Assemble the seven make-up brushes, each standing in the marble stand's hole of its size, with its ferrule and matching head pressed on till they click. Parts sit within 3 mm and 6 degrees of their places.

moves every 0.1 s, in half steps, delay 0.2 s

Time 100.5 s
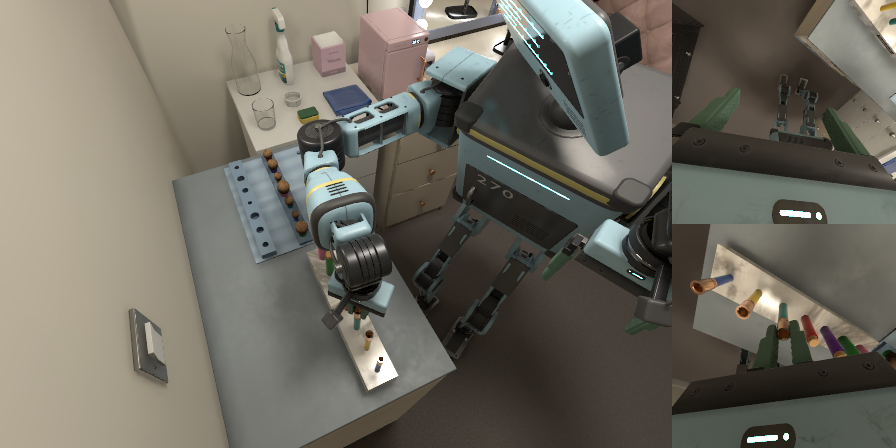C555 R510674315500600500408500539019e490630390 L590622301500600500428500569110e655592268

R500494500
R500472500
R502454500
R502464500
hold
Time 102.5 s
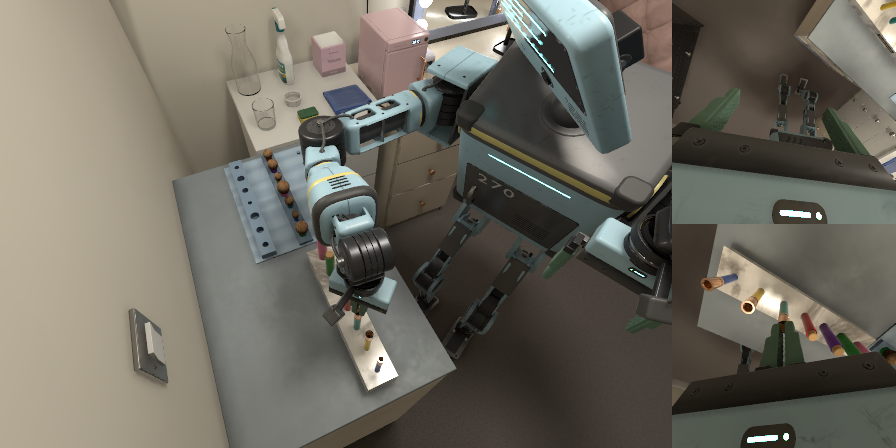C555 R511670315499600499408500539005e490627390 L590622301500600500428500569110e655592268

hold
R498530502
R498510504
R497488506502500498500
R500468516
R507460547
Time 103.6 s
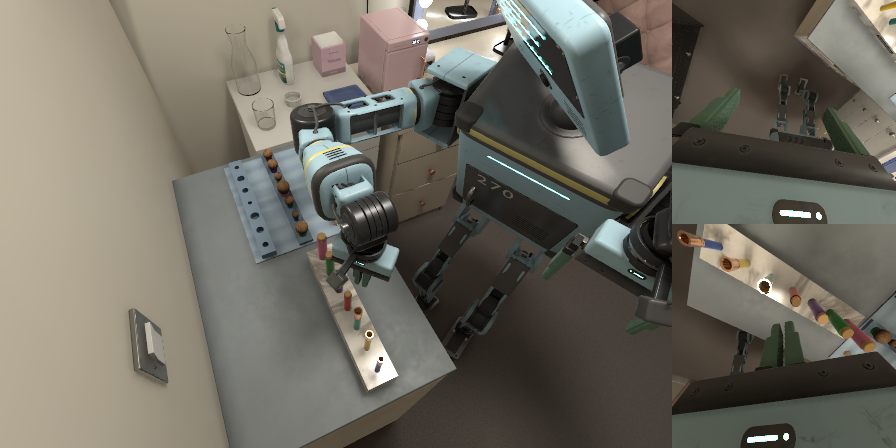C555 R512664331500600500408500539005e484625402 L590621301500600500428500569110e655592268

R494526606e486514603
R486538603
R478546596
R471552592502500498530
R465558585
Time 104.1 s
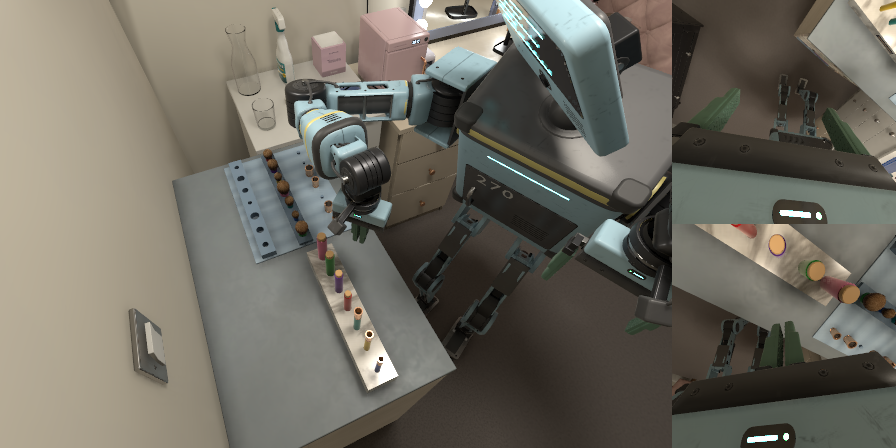C555 R511669359500600500408500539005e479629429 L590621301500600500428500569110e655592268

R464562583
R462562579
R462560575
R472546560500500502500
R482532540
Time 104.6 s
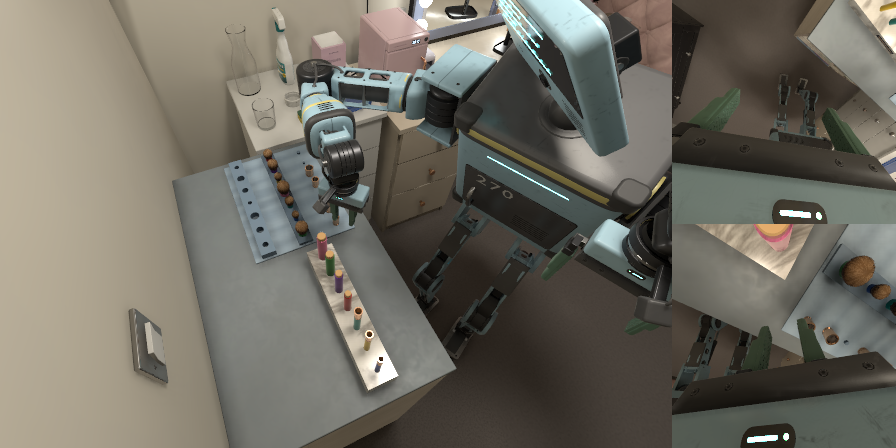C555 R502685383501600500408501539035e485634458 L590622301500600500428500569110e655592268

R490516519
hold
hold
R500500500
R500502500
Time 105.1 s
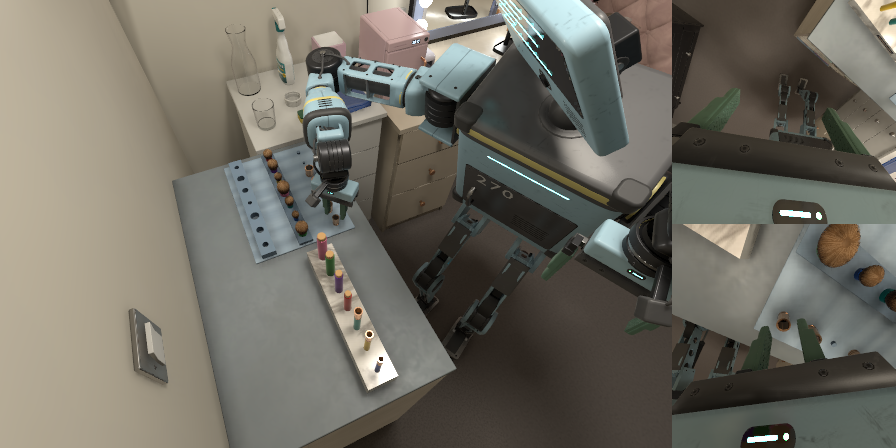C555 R497692392500600500408500539035e490633469 L590622301500600500428500569110e655592268

R502516502
R504532504
R502534504
R500526502
R502514500
hold
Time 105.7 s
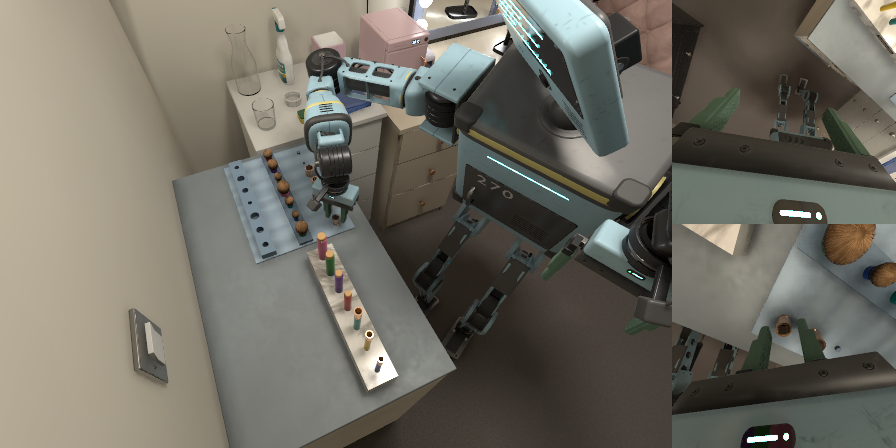C555 R498697392500600500408500539035e490635469 L590622301500600500428500569110e655592268

hold
R500500500500500500465
hold
hold
hold
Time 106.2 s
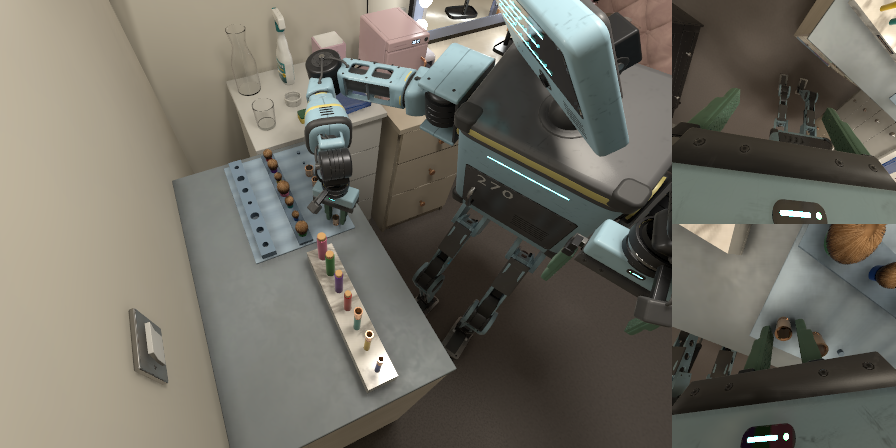C555 R498699392500600500408500539024e490635469 L590622301500600500428500569110e655592268

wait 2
R500482498
R501460492
R509440471
R519432446e472490441
R528438424e465492412
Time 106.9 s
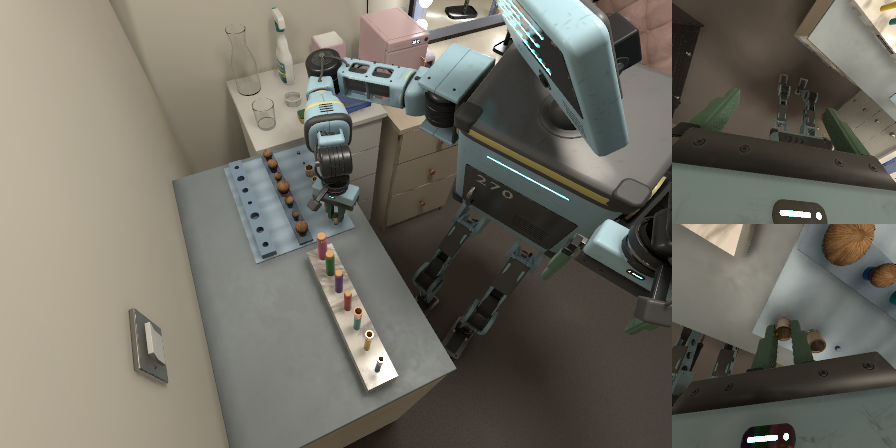C555 R498695392500600500408500539019e490634469 L590622301500600500428500569110e655592268

R531448411e464496396
R533456407e469496388
R532458405e477492387
R528460402e487490388
R524460400e497486387
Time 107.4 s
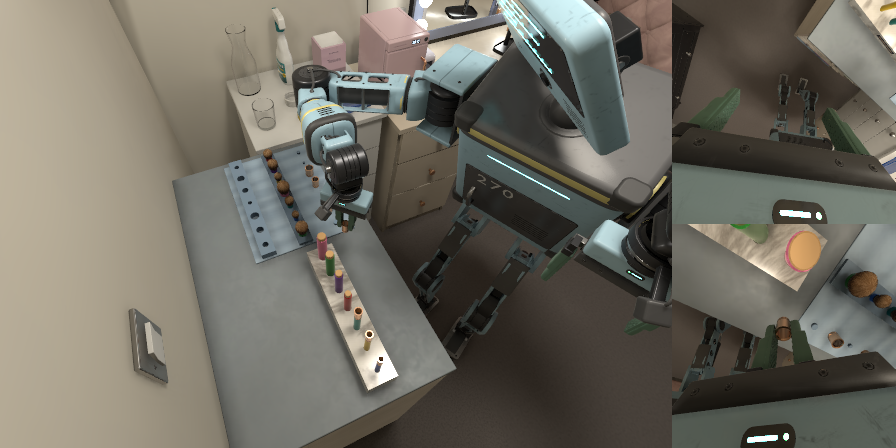C555 R505679372500600501408500539019e481633445 L589622301500600500428500569110e655592268

R514468399e504486396
R502472396e512486399
R488480396e517488407
R480486402498500500500e520488418
R475494425
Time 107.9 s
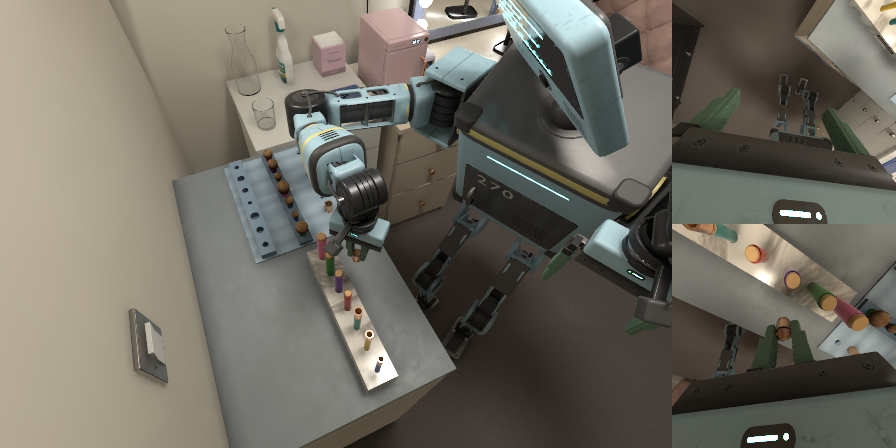C555 R510670344500600501408500539019e481629415 L590622301500600500428500569110e655592268

R479498452
R486500477
hold
hold
hold
